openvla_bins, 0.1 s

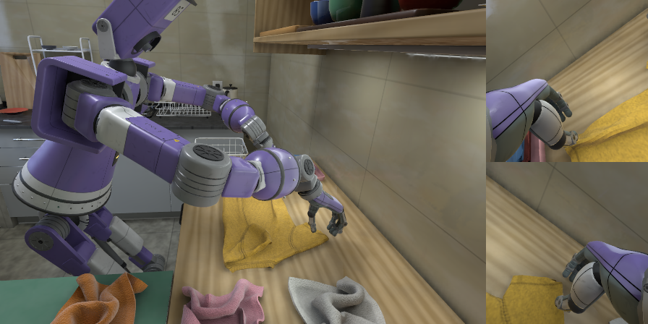R 230 191 816, -4 92 39, 99 -2 14, 35, tips 15 22 124, 21 72 125, 4 72 125, -12 72 121. L 134 65 1061, -4 92 38, -99 1 -12, 26, tips 15 -27 124, 21 -68 125, 4 -67 125, -12 -68 121. Base. Camera 528, 4 -92 -38

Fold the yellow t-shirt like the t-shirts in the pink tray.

127 130 129 128 124 126 92 128 128 128 128 128 128 128 128 128 128 128 128 130 131 124 128 128 128 64 128 126 128 128 128 128 128 128 128 128 128 128 128 128 128
